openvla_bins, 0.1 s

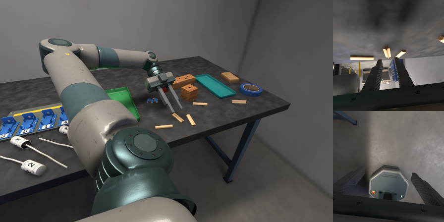R 418 152 272, 0 80 60, 31 57 -76, 128. L 39 -8 643, 47 86 -19, 82 -34 46, 33. Camera 1273, 0 -80 -60

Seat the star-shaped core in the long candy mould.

128 128 128 128 128 128 255 128 131 130 128 128 128 65
